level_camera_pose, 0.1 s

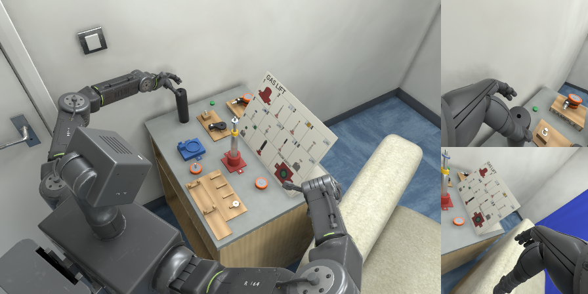R 259 819 494, 0 100 0, 56 0 83, 81, tips 13 -10 103, 18 89 104, 3 90 105, -11 90 102, -24 88 86. L -186 933 1113, 68 73 4, 6 0 -100, 66, tips 12 0 105, 20 -79 106, 5 -79 105, -8 -34 55, -18 -33 50. Base. Camera 1865, -1 77 64, 100 1 0
R565705374500600500556500583081t500500500i500500500m500500500r500500500l500500500 L454733528568573504506500400066t500500500i500500500m500500500r500500500l500500500 B500500500

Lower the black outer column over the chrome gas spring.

L454733528568573504506500400067i500499500l500500501
